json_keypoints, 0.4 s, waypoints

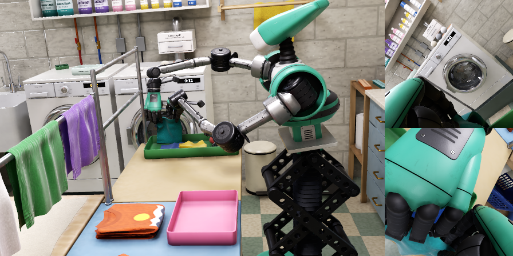R 600 -223 124, 4 -40 -92, 3 92 -40, 0, tips 16 36 125, 26 49 125, 3 51 126, -13 47 122, -28 49 109. L 515 -219 131, 24 -40 -89, 4 92 -40, 0, tips 15 -37 125, 21 -54 125, 4 -50 127, -13 -47 121, -27 -49 109. Base. Camera 330 1751 675, 6 -96 -29, -100 -4 -8
{"right": {"points": [595.7, -174.9, 234.1, 599.6, -232.0, 128.2, 600.3, -213.6, 120.2], "thumb": [15.8, 35.6, 125.4], "index": [25.6, 48.6, 125.2], "middle": [3.5, 50.8, 126.0], "ring": [-12.9, 46.7, 122.1], "little": [-27.9, 49.3, 109.4]}, "left": {"points": [486.5, -171.4, 237.2, 515.4, -210.2, 126.9, 514.6, -228.5, 135.0], "thumb": [14.8, -37.3, 125.4], "index": [20.6, -53.8, 124.7], "middle": [4.1, -49.7, 126.9], "ring": [-12.8, -47.1, 121.2], "little": [-27.3, -49.3, 109.1]}, "base": [0.0, 0.0, 0.000]}

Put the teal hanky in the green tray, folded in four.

{"right": {"points": [596.5, -136.3, 207.3, 600.4, -193.3, 101.3, 601.0, -175.0, 93.4], "thumb": [17.9, 61.3, 115.6], "index": [19.7, 35.6, 119.5], "middle": [4.7, 43.7, 122.7], "ring": [-12.9, 46.6, 122.1], "little": [-27.8, 49.3, 109.4]}, "left": {"points": [488.4, -130.9, 210.2, 517.5, -171.0, 100.5, 516.7, -189.2, 108.7], "thumb": [17.6, -63.2, 114.9], "index": [20.0, -43.5, 120.5], "middle": [4.8, -40.5, 122.2], "ring": [-12.7, -47.0, 121.2], "little": [-27.3, -49.2, 109.1]}}
